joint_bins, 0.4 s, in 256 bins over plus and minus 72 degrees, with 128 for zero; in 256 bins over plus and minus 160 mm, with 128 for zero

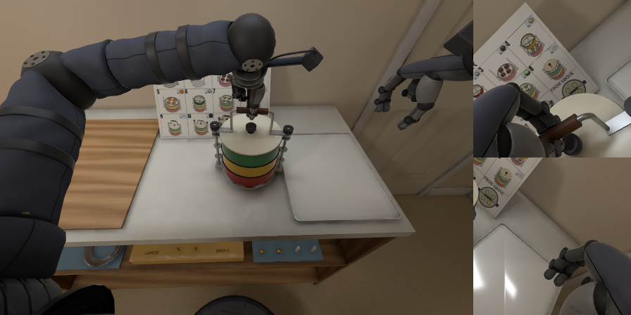R joints 129 59 -109 110 95 -66 31, 528 -230 1142, -1 0 -100, 94 35 -1, 44, tips 15 17 124, 24 77 125, 6 77 125, -10 40 66, -21 39 60. L joints 99 27 -82 105 65 -97 83, 550 65 1085, -1 1 -100, -99 -15 1, 0, tips 15 -40 122, 24 -54 125, 7 -51 124, -10 -43 56, -22 -42 51. Torso joints 674. Base. Head 12 48. Camera 132 17 1383, 65 14 -74, 21 -98 0

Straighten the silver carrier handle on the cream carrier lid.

128 128 128 128 128 128 128 116 128 128 128 128 128 128 128 128 128 128 128 128 128 128 128 128 128 128 128 128 128 128 0 128 128 128 128 128 128 128 128 128 128 128 128 128 128 128 128 128 128 128 128 128
